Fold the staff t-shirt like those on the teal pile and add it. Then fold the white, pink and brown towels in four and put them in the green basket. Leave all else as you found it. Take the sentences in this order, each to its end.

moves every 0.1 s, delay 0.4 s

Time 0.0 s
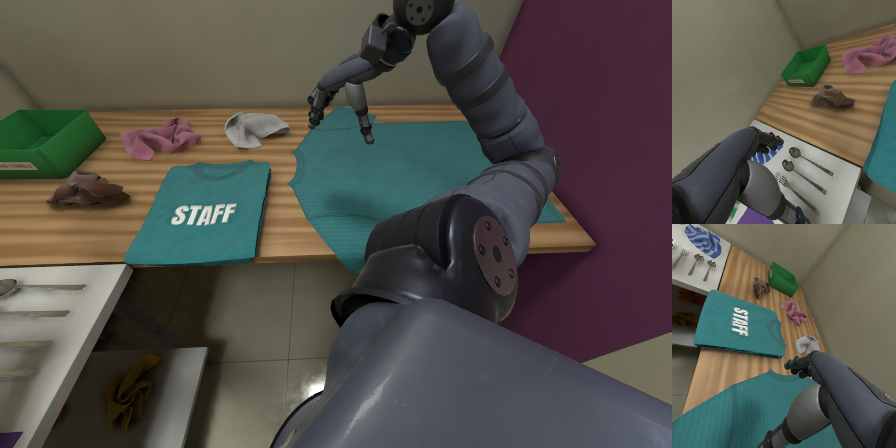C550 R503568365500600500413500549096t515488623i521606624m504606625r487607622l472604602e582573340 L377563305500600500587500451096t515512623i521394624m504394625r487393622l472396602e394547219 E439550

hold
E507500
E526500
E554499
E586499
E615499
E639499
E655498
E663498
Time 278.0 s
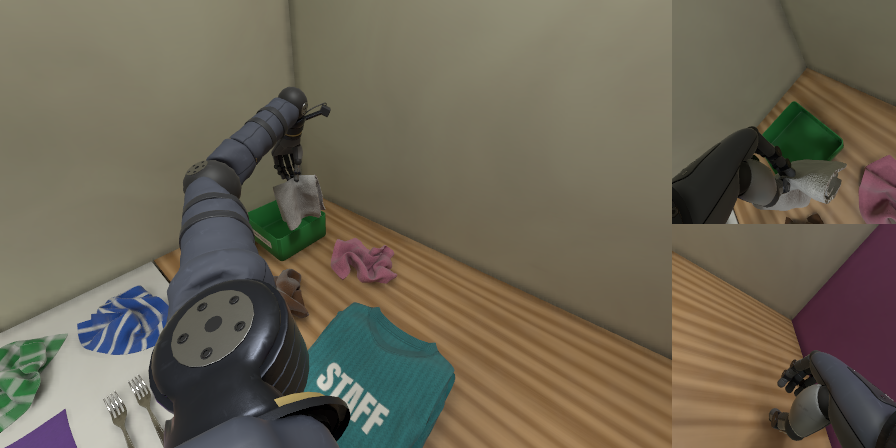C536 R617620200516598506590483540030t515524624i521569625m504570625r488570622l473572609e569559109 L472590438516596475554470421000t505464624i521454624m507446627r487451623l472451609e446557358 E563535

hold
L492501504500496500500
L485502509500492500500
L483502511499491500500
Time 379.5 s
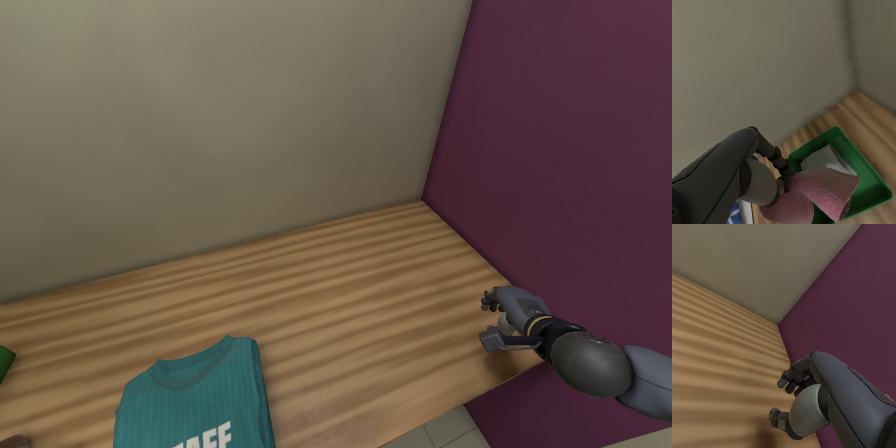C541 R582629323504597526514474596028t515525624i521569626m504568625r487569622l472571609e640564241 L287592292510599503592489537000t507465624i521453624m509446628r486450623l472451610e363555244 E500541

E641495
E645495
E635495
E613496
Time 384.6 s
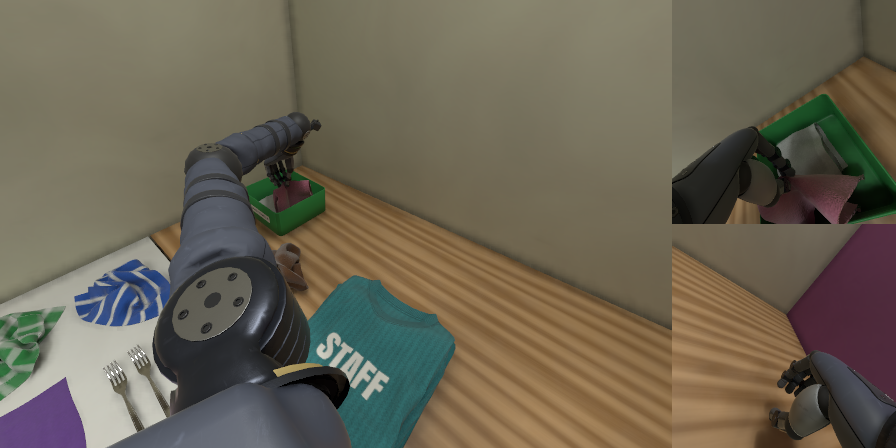C539 R620629201525597508591474532028t515525624i521569626m504569625r487569622l472571609e574565113 L459614448506600496582493443000t507465624i521453624m509446628r486450623l472451610e447558359 E563539

L491511508505501506500
L492512507505502506500
L491512507505502505500
L491512507504501505500
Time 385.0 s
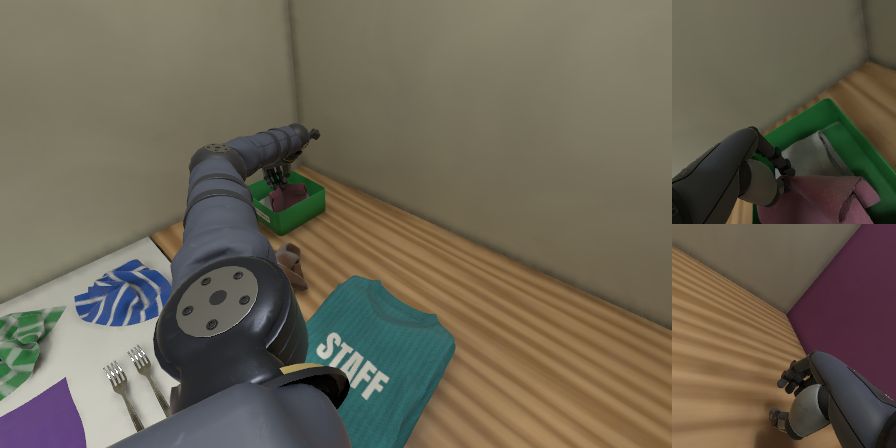C539 R620629201525597508591474532028t515525624i521569626m504569625r487569622l472571609e574565113 L453620452496600503580505440000t507464624i521453624m509446628r486450623l472451610e449559360 E563539

L491512507504501505500
R500501500 L493511507504501506500
L493510507505501505500
L493510506504502505500
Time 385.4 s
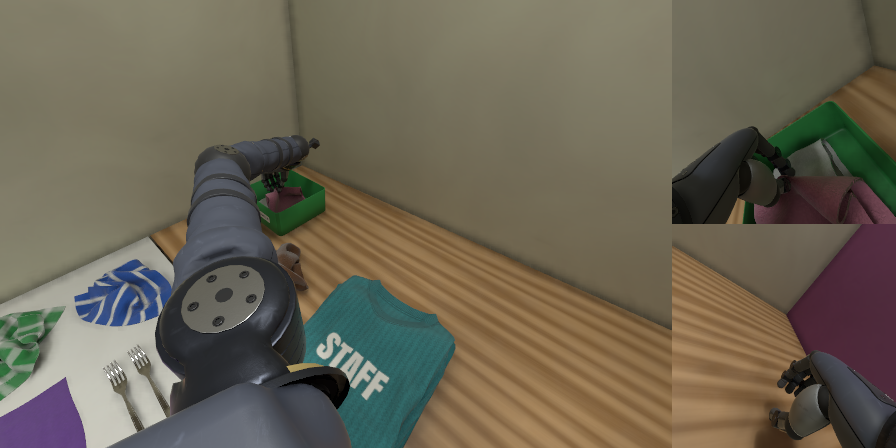C539 R620629201525597508591474532028t515525624i521569626m504568625r487569622l472571609e574565113 L449625456489599510578515439000t507464624i521453624m509445628r486450623l472451610e451560361 E563539

L493509505504501505500
L493508505504501504500
L493508506504501504500
L494507506503501504500
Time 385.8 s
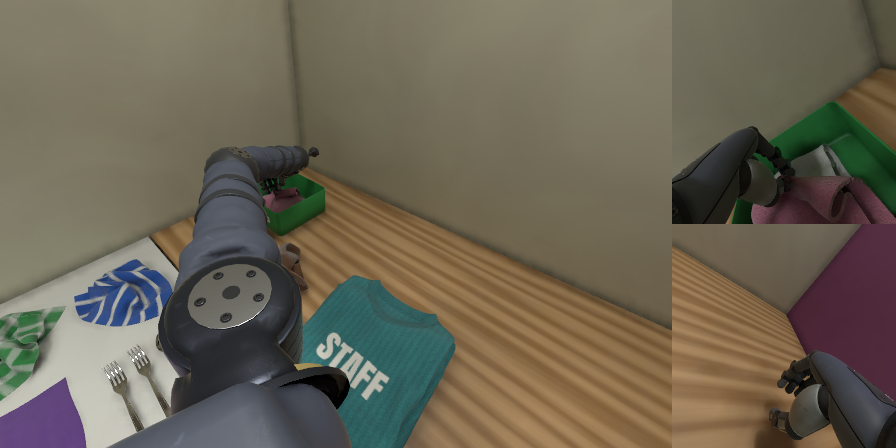C539 R620629201525597508591474532028t515525624i521569626m504569625r487569622l472571609e574565113 L446629459481597516575524439000t507464624i521453624m509445628r486450623l472451610e454561362 E563539

L495507505503501504500
L495506504503501503500
L496506503503501503500
L496505503
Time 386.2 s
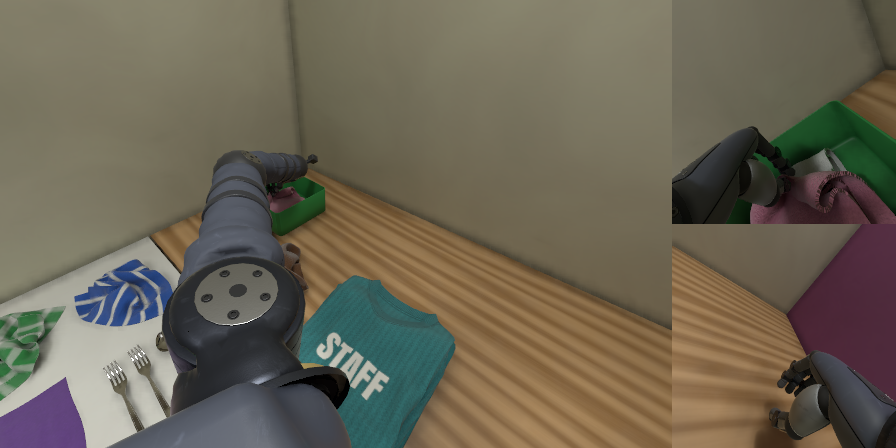C539 R620629201525597508591474532028t515525624i521569626m504568625r487569622l472571609e574565113 L443632461477595521573531439000t507464624i521453625m509445628r486450623l472451610e457563362 E563539

L497503502
hold
hold
hold
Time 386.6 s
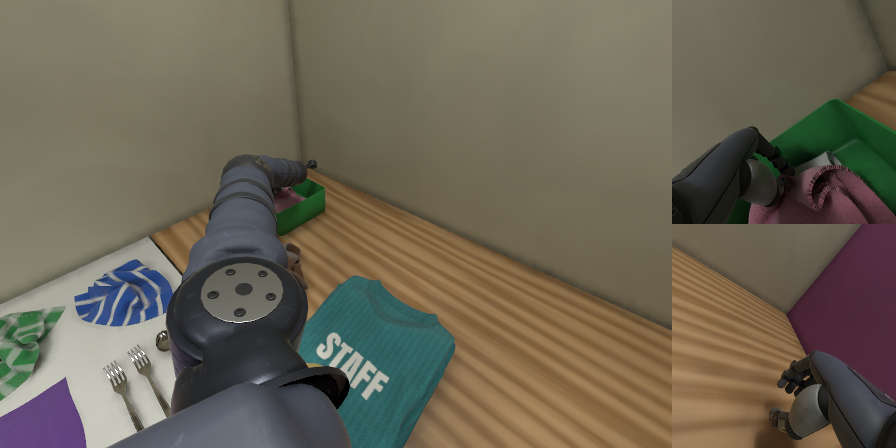C539 R620629201525597508591474532028t515525624i521569626m504568625r487569622l472571609e574565113 L441634463473593525570537439000t507464624i521452625m509445628r486450623l472451610e460565363 E563539

hold
L500501500
hold
hold
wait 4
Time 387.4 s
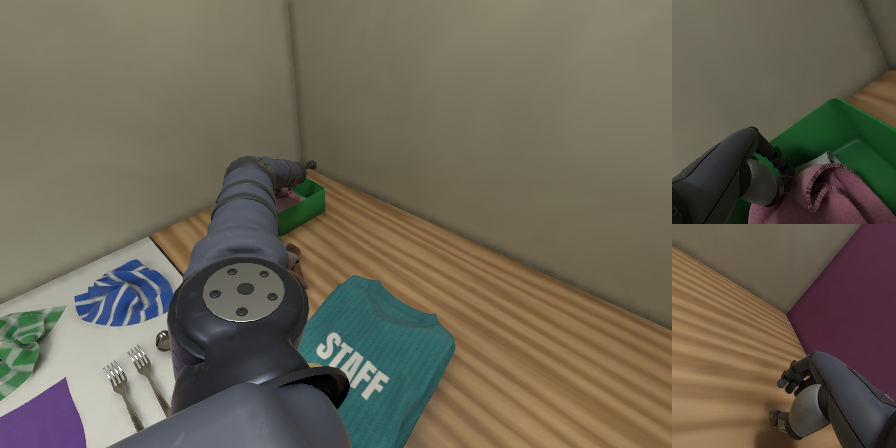C539 R620629201525597508591474532028t515525624i521569626m504568625r487569622l472571609e574565113 L441634463473593525570537439000t507464624i521452625m509445628r486450623l472451610e461566363 E563539

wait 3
Lt512460480i498519490m496517490
Lt511470487i499511494m496512492r502503497l499496500
Lt509491497i500495499m497500496r501494498l499490500
Lt508506500i500484501m498488499r500483501l500484500
Lt507509501i497484501m498490499r501487499
Lt506511501i497487500m498492498r501490499
Lt502507501i499494500m499498498r501497498l501496500
Lt500502500i500499500m500500499r500499500
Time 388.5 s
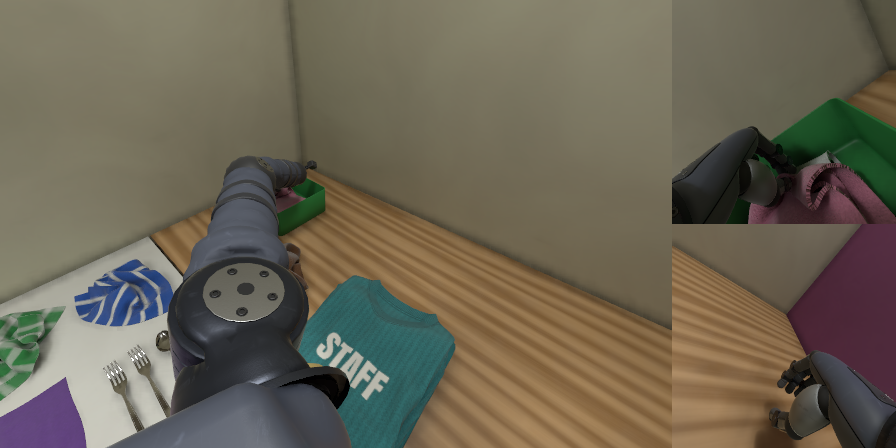C539 R620629201525597508591474532028t515525624i521569626m504568625r487569622l472571609e574565113 L441634463473593525570537439006t511463623i523444625m505440627r487442622l471442610e461566363 E563539

Lm501501500
Li500502500r500501500
Lt499500501
hold
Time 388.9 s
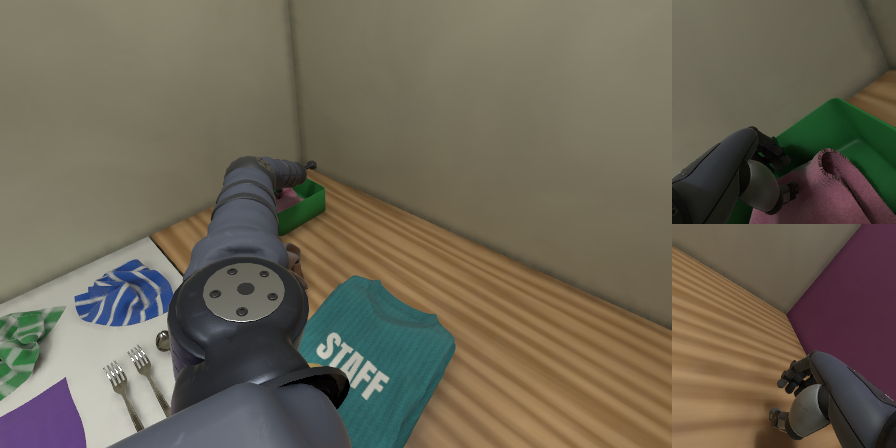C539 R620629201525597508591474532028t515525624i521569626m504569625r487569622l472571609e574565113 L441634463472593525570537439023t516472624i521434626m504434625r488433622l473433610e461566363 E563539

hold
hold
hold
hold
Lt500500499
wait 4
L500493500
L500485500
L501480499499500500500
L501478498499500499500
L503476497498502498500
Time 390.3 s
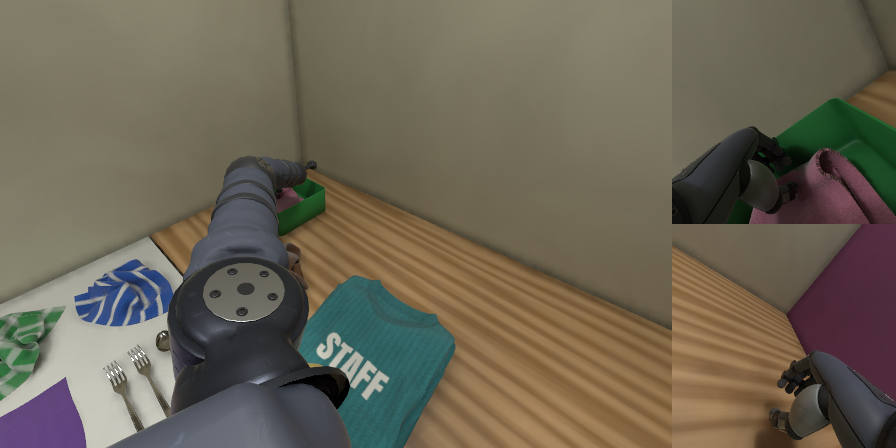C539 R620629201525597508591474532028t515525624i521569626m504569625r487569622l472571609e574565113 L441635463472593525570537439022t515471624i521435625m504434625r488434621l473433610e461566363 E563539

L503476496497504497500
L505476493496504496500
L507477491496505496500
L509478490496506496500
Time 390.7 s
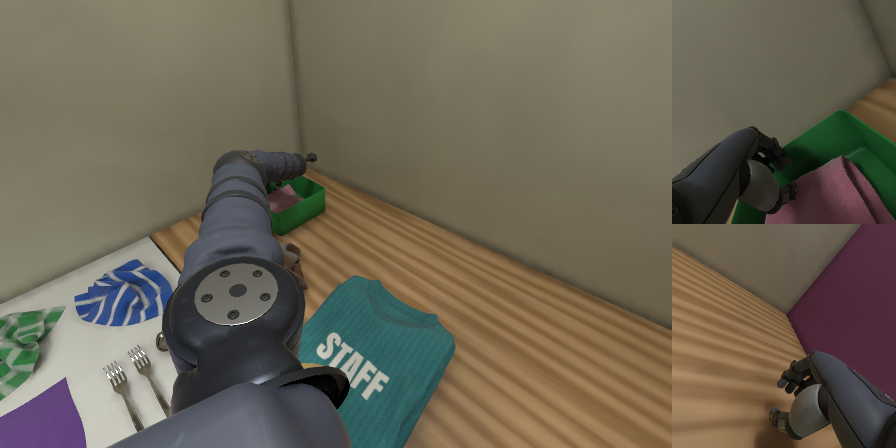C539 R620629201525597508591474532028t515525624i521569626m504569625r487569622l472571609e574565113 L441625463473593524570536439022t515471624i521435625m504434625r488434621l473433610e453561361 E563539

L510480488496506496500
L510482487495506496500
L510484486495506496500
L511485485496506496500
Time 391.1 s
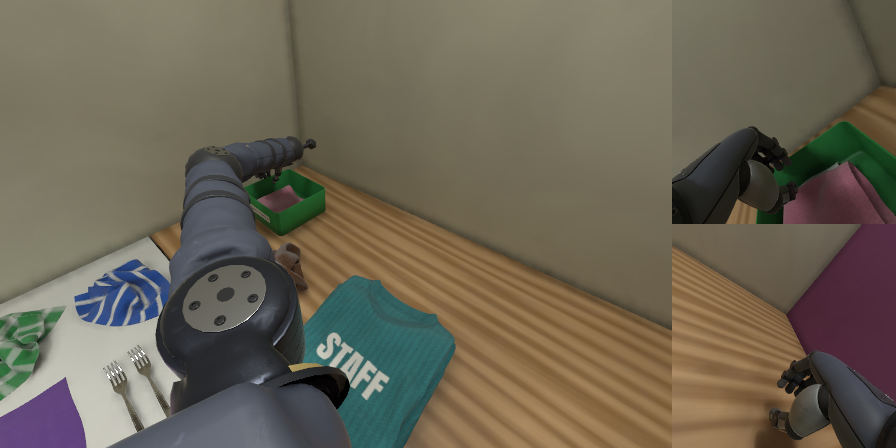C539 R620629201525597508591474532028t515525624i521569626m504568625r487569622l472571609e574565113 L444616460479596520568529433022t515472624i521435625m504434625r488434621l473433610e446559358 E563539

L511487485496506496500
L510490485496505497500e490506492
L509492486497505497500
L509494488497504498500
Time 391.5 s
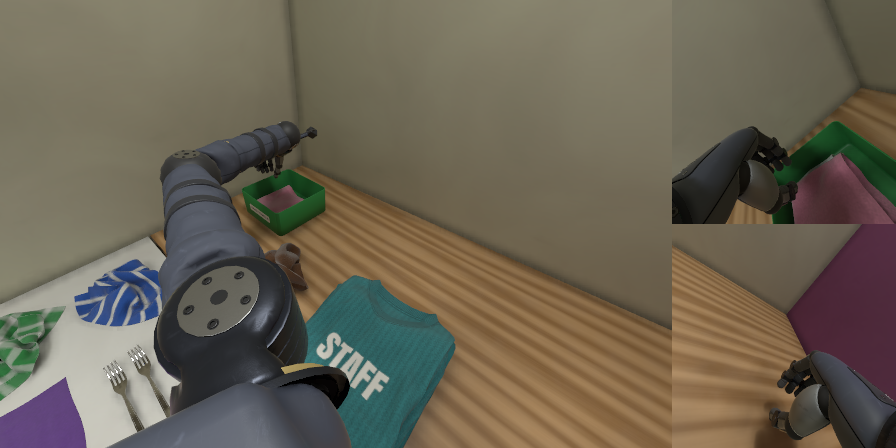C539 R620629201525597508591474532028t515525624i521569626m504569625r487569622l472571609e574565113 L449607454487598515562520424022t515472624i521435625m504434625r488434621l473433610e436559353 E563539

L507496490497503498500
L504498494
hold
hold
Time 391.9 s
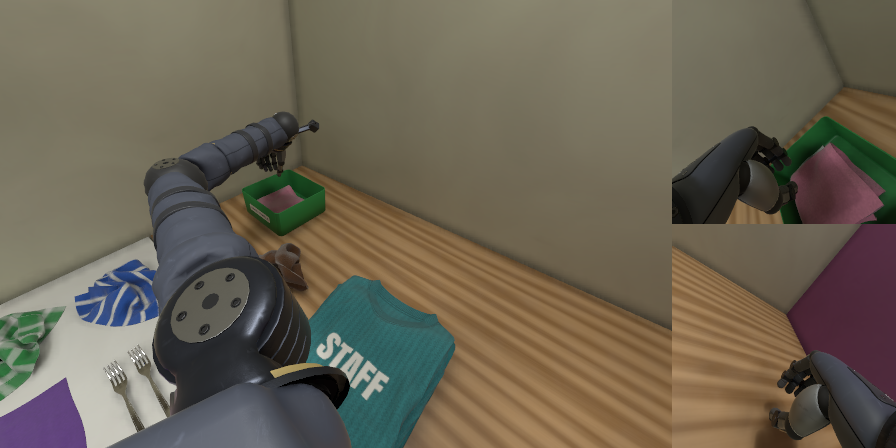C539 R620630201525597508591474532028t515525624i521569626m504569625r487569622l472571609e574565113 L453603447493599511557513419022t515472624i521435625m504434625r488434621l473433610e432562350 E563539

hold
L499501493500499500500t500504500i500496500m500496500r500496500l500496500
L498501486499498500500
L497501481499497499500
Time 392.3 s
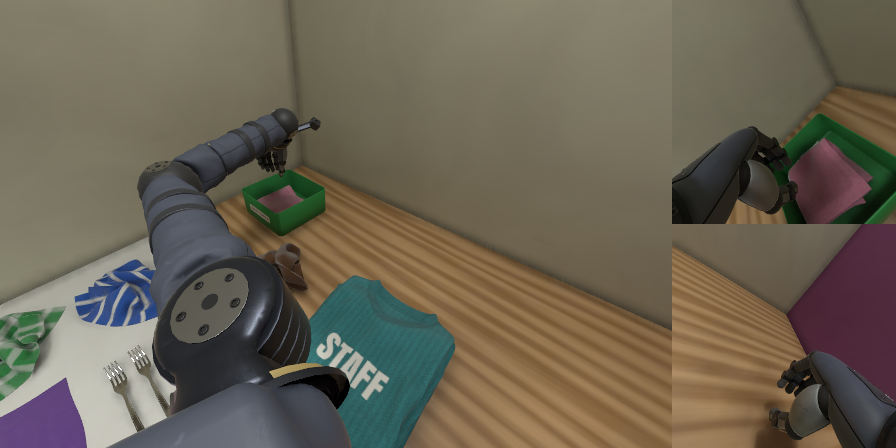C539 R620630201525597508591474532028t515525624i521569626m504569625r487569622l472571609e574565113 L455602445494599509556511418022t515472624i521435625m504434625r488434621l473433610e431562350 E563539

L497502478499497499500
L495504475498496499500
L495504473498496499500
L495505472498496498500
L495507471498495498500
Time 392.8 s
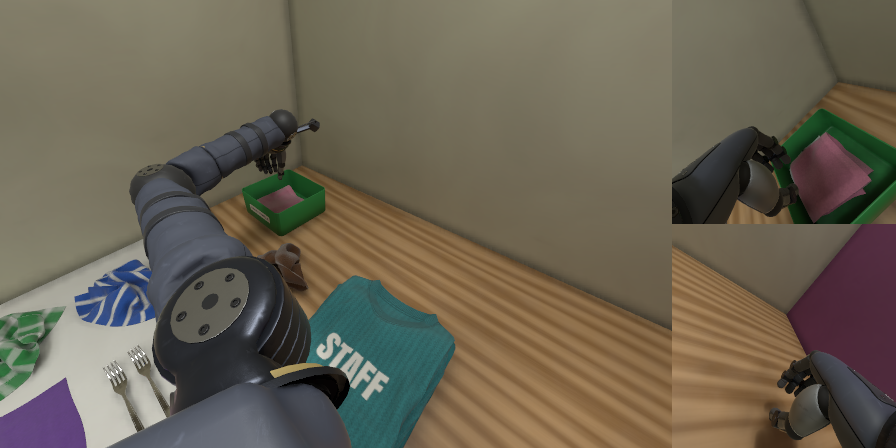C539 R620630201525597508591474532028t515525624i521569626m504569625r487569622l472571609e574565113 L454602439495600508558510419029t515475624i521431625m504430625r488430621l473429610e426563346 E563539

L495508470498495499500
L494509469497495499500e487508484
L493511469497494498500
L493513469497494497500
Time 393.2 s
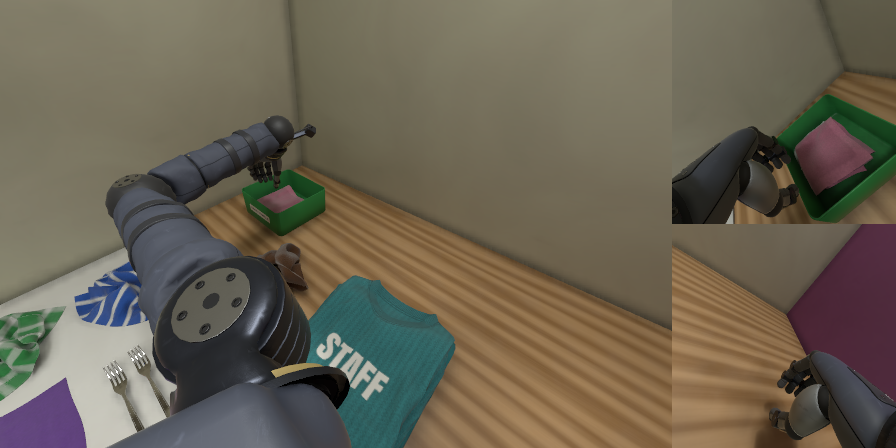C539 R620630201525597508591474532028t515525624i521569626m504569625r487569622l472571609e574565113 L452604427496600505563507423030t515475624i521431625m504430625r488430621l473429610e420564339 E563539

L493516470497494498500
L493518472498494498500
L494520474498494498500
L494522477498495498500
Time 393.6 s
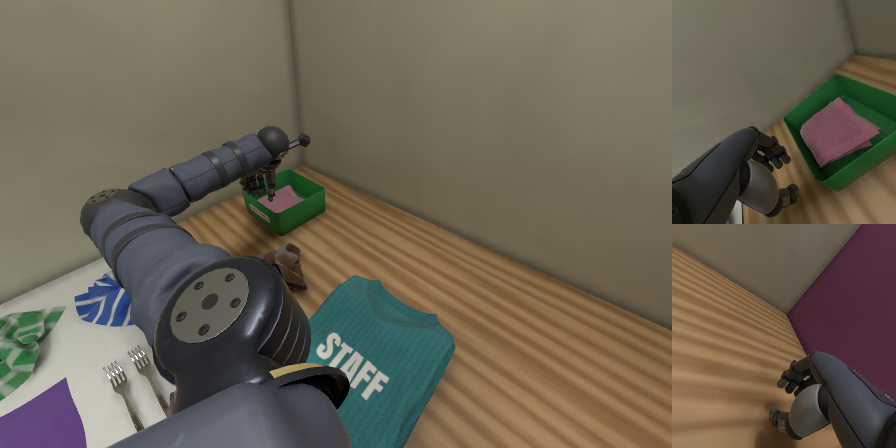C539 R620630201525597508591474532028t515525624i521569626m504569625r487569622l472571609e574565113 L449608414498600502570503428030t515475624i521431625m504430625r488430621l473429610e414567332 E563539

L495522482498495498500
L496521486498496498500
L497521489498497498500e498507494
L498522492498497498500
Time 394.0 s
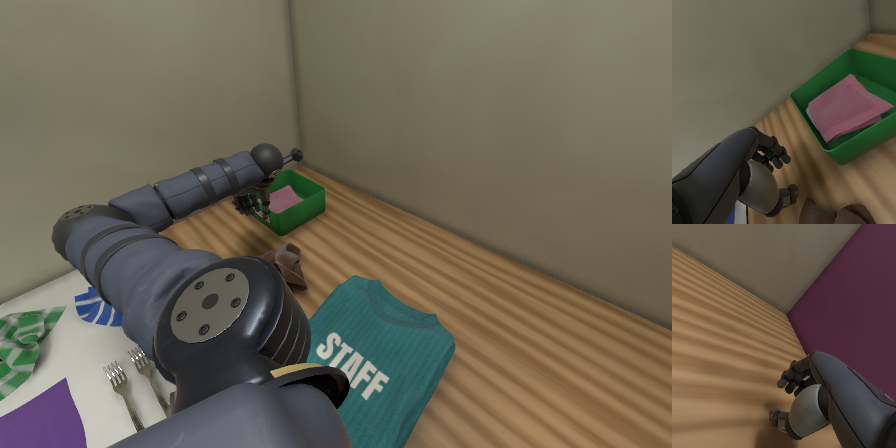C539 R620630201525597508591474532028t515525624i521569626m504569625r487569622l472571609e574565113 L447616402501600499576499435030t515475624i521431625m504430625r488430621l473429610e410569325 E563539

L498520494499497499500
L498516495499498499500
L499510497
hold
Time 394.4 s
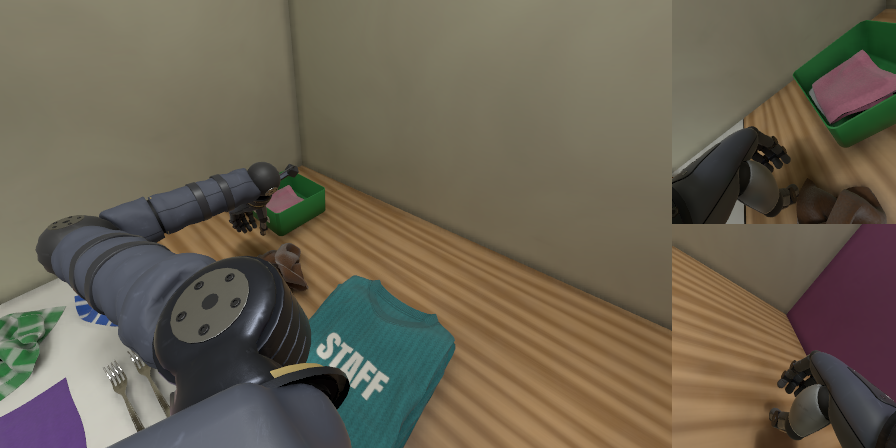C539 R620629201525597508591474532028t515525624i521569626m504569625r487569622l472571609e574565113 L445624396504600497579495439030t515475624i521431625m504430625r488430621l473429610e408570322 E563539

hold
hold
L499505500500501500500
L498511500500502500500
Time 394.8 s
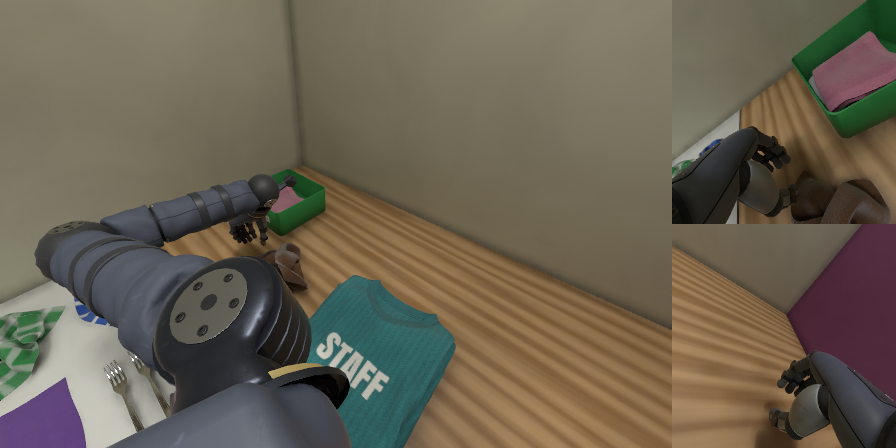C539 R620629201525597508591474532028t515525624i521569626m504569625r487569622l472571609e574565113 L445631394506600496581493441030t515475624i521431625m504430625r488430621l473429610e408572321 E563539

L498517500500502500500
L498519501500503500500
L498520501500504500500e500505498
L497520500500503500500
L498517500500503500500
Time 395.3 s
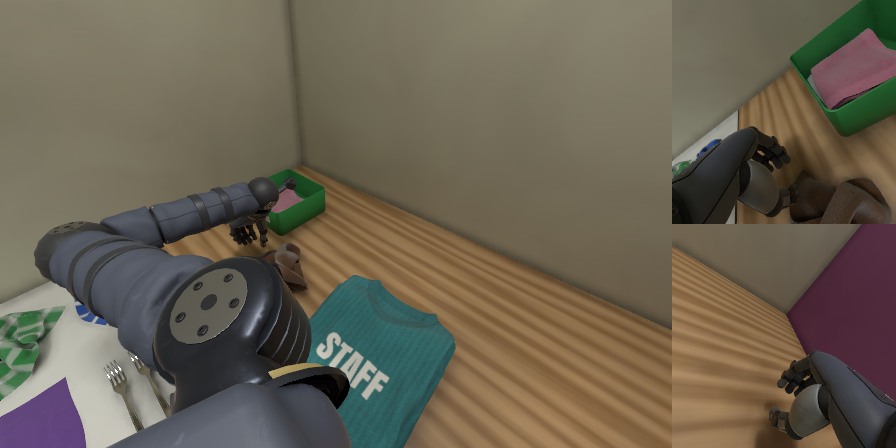C539 R620629201525597508591474532028t515525624i521569626m504569625r487569622l472571609e574565113 L444633394506600496580493440030t515475624i521431625m504430625r488430621l473429610e408572321 E563539

L498513500
L499508500
L500503500
hold
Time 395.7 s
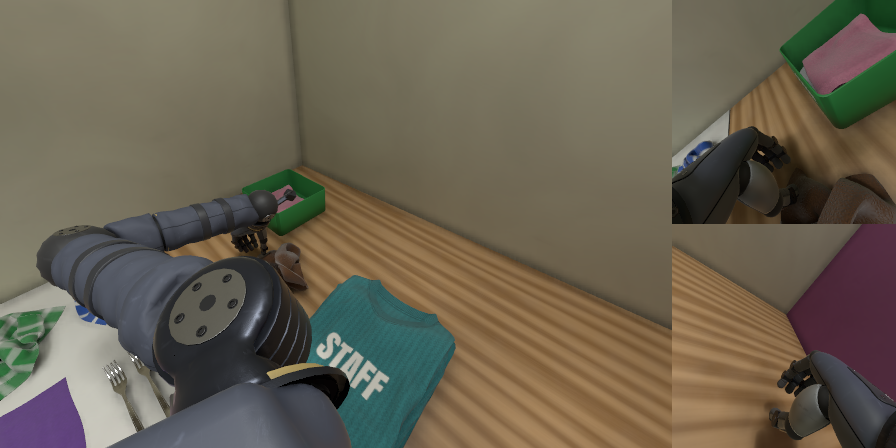C539 R620629201525597508591474532028t515525624i521569626m504569625r487569622l472571609e574565113 L443642394505600495577493436030t515475624i521431625m504430625r488430621l473429610e408573321 E563539

hold
L500502500
L500506500
L500507500
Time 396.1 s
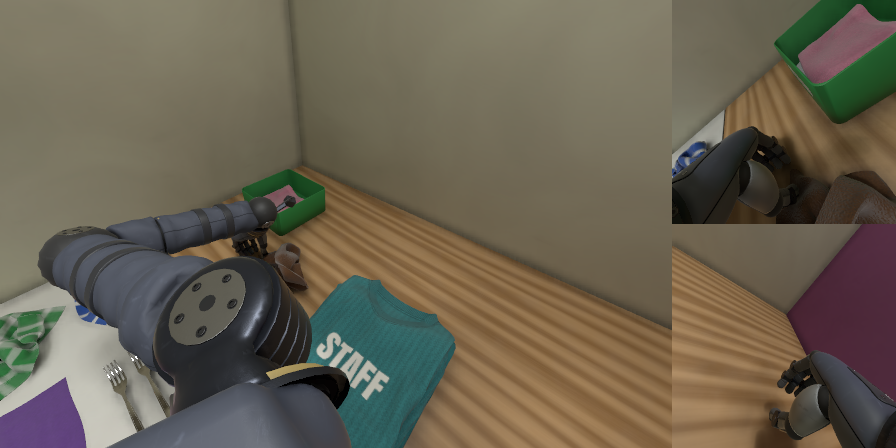C539 R620629201525597508591474532028t515525624i521569626m504569625r487569622l472571609e574565113 L443645394505600495576493435030t515475624i521431625m504430625r488430621l473429610e408574321 E563539

L500506500
L500504500
Lt500500501
L500502500t500500501
L500503500
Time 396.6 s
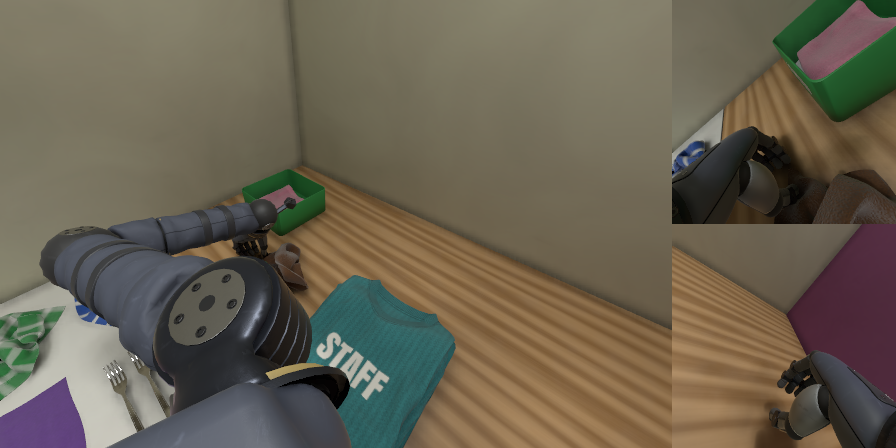C539 R620629201525597508591474532028t515525624i521569626m504568625r487569622l472571609e574565113 L443646394505600495576493435030t515475624i521431625m504430625r488430621l473429610e408574321 E563539

hold
L500503500
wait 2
Lt500494500i500505500m500505500r500504500l500505500
hold
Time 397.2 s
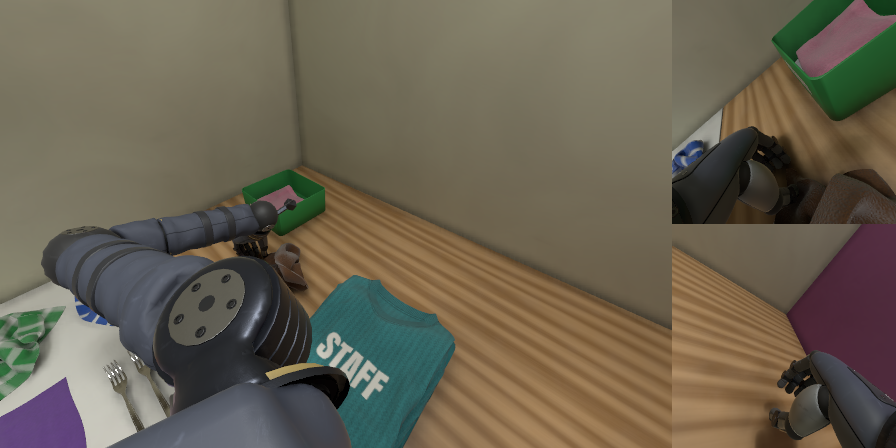C539 R620629201525597508591474532028t515525624i521569626m504569625r487569622l472571609e574565113 L443647395505600495576493435030t515475625i521431625m504430625r488430621l473429610e408574322 E563539

Lt500493500i500505500r500505500l500505500
Lt501493499i500506500m500505500r500505500l500506500
Lt501492499i500505500l500506500
L499504500i500506500m500505500r500505500l500506500
Lt501494500i500506500m500505500r500505500l500506500
Lt501499500i500506500m500505500r500505500l500506500
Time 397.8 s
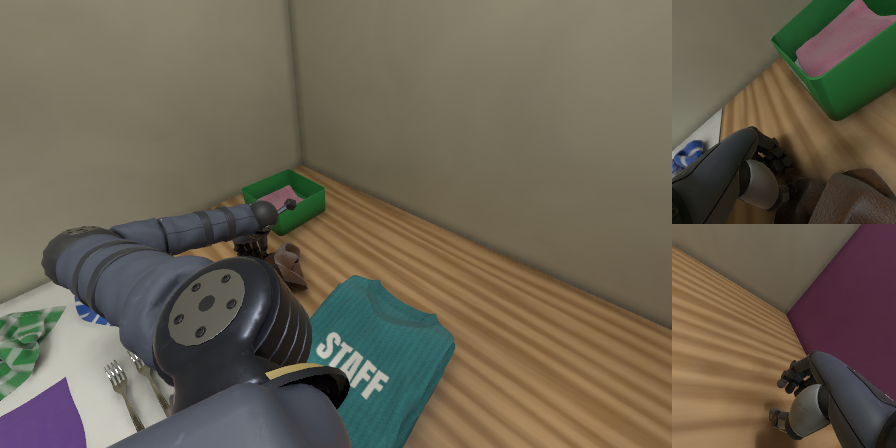C539 R620629201525597508591474532028t515525624i521569626m504569625r487569622l472571609e574565113 L443647394505600495576493435021t514472625i521436626m504435625r488435621l473434610e408574322 E563539

Li500506500m500505500r500505500l500506500
Li500507499m500505500r500505500l500506499
L499505500i500507499m500505500r500505500l500506499
Li500506499m500505500r500505500
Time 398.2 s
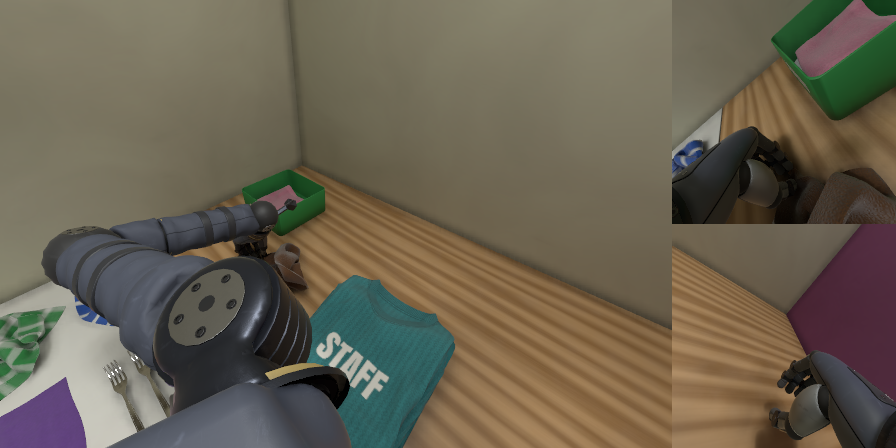C539 R620629201525597508591474532028t515525624i521569626m504569625r487569622l472571609e574565113 L443647394506600495576493435010t515468625i521444626m504442625r488442621l472443610e408574322 E563539

L499504500m500505500r500505500
Lm500505500r500505500
Lt501489498i500504499m500502499r500504500
Lt503473491i499512495m500505497
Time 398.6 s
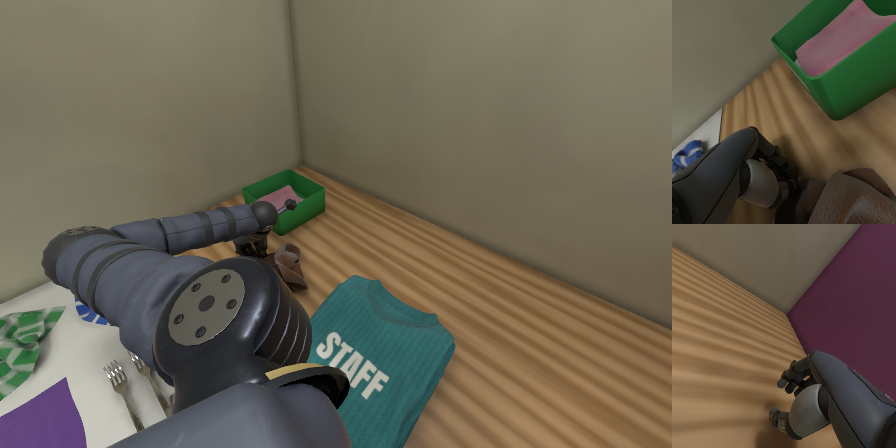C539 R620629201525597508591474532028t515525624i521569626m504569625r487569622l472571609e574565113 L443647394506600495576493435004t515468625i521450625m504448625r488448622l472450609e408574322 E563539

Lt505460481i497519490m501508494
Lt506460479i496521489m501509495
Lt506469482
hold
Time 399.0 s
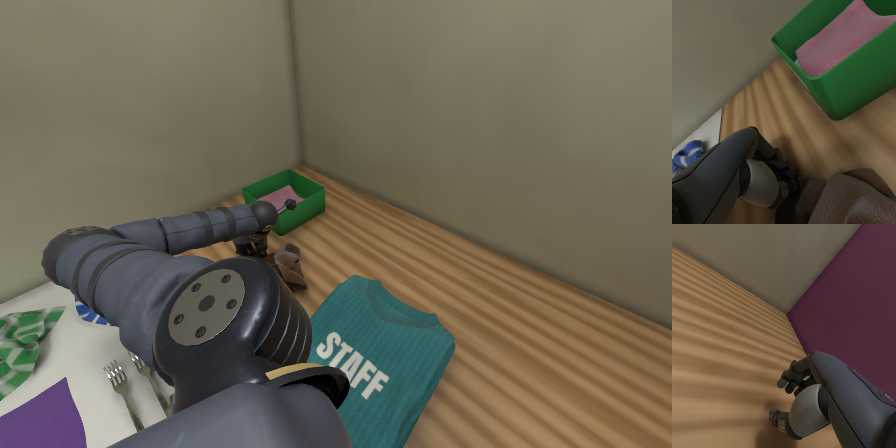C539 R620629201525597508591474532028t515525624i521569626m504569625r487569622l472571609e574565113 L443647394506600495576493435000t514465624i522453625m504453624r488453622l472451609e408574322 E563539

Lt507471483m502510495
L500503500
Lm503510495
L500503500t508471483
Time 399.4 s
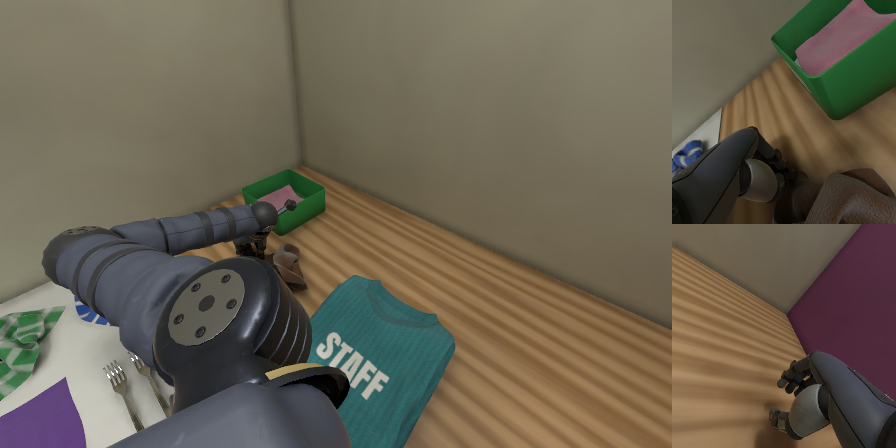C539 R620629201525597508591474532028t515525624i521569626m504569625r487569622l472571609e574565113 L443648394505600495576493435000t512454621i521456624m503453624r488453622l472451609e409574321 E563539

hold
L500504500
hold
hold
L500503500
hold
hold
L500504500
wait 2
L500503500
hold
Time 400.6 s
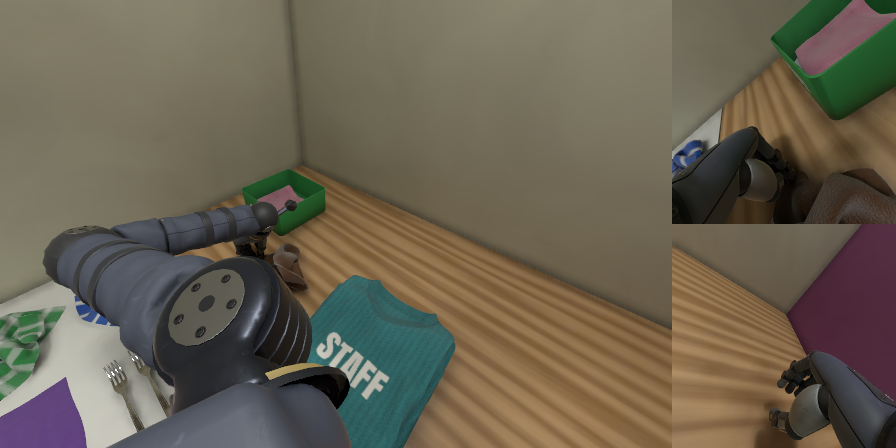C539 R620629201525597508591474532028t515525624i521569626m504569625r487569622l472571609e574565113 L443648394505600495576493435000t512453621i521456623m503453624r488453622l472451609e409574322 E563539

hold
L500499500
L500496500501501500500
L501492500m503511494
L501489499
L501487499
L501487499500500501500
L501489500
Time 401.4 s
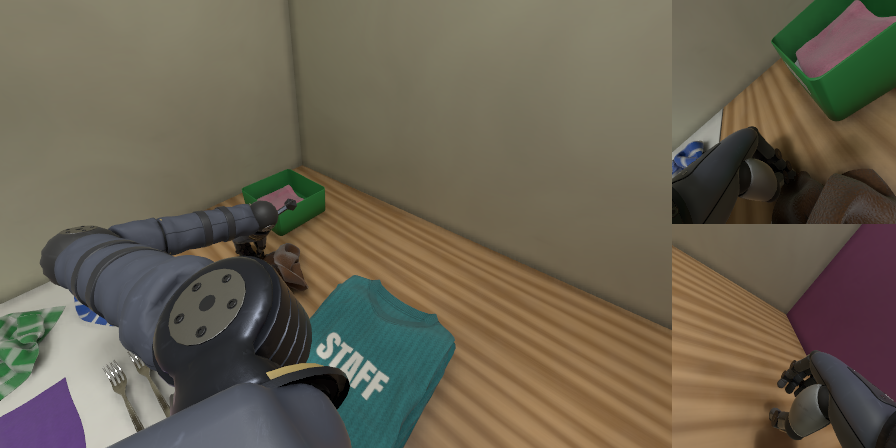C539 R620629201525597508591474532028t515525624i521569626m504569625r487569622l472571609e574565112 L443646394505600496575494435000t512452621i521456624m502453625r488453622l472451609e408573321 E563539

L501492500
L500496500501500500500
hold
L500501500t504491496i499504498m502502498r500496500l500496500
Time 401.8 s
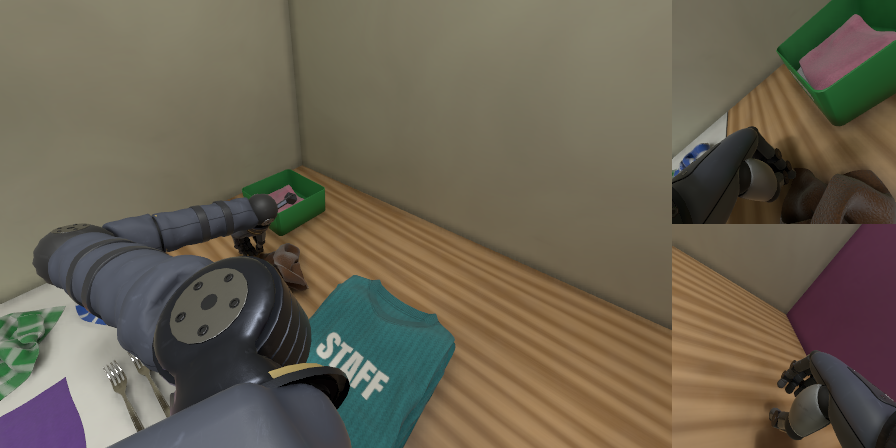C539 R620629201525597508591474532028t515525624i521569626m504568625r487569622l472571609e574565113 L444641394504600496575494434000t513452621i521456624m503453625r488453622l472451609e408572320 E563539

Lt503496498i500501499m501501499
Lt502499499i501500500m501500499
Lt501502500i501500500m500499500
Lt500506501i501498501
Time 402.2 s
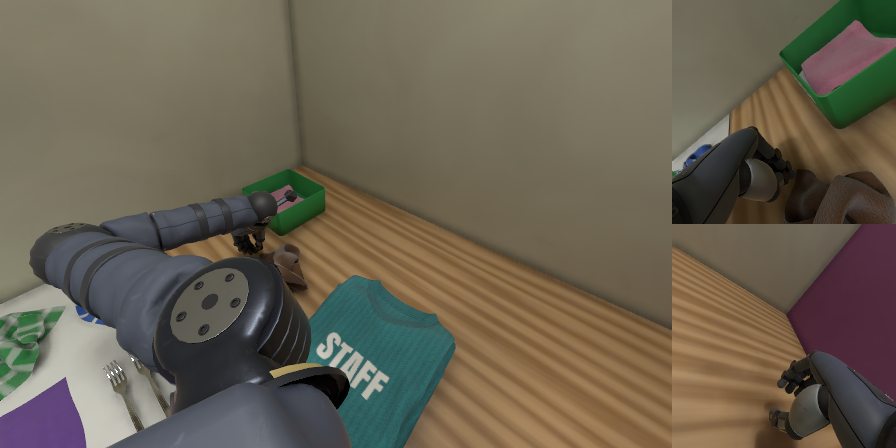C539 R620629201525597508591474532028t515525624i521569626m504569625r487569622l472571609e574565113 L444639394504600497575495434000t513453621i521455624m503452625r488453622l472450609e407572320 E563539

L501500499t500509501i501495501m500495501r500496500l500496501
L503500499500498501500t500515502i501486503m499489502r500489500l500490501
L504500499501497502500t499518502i501486501m499485501r500484501l500487500
L504499499501497502500t500513501i500487500m500486500r500489500l500492500
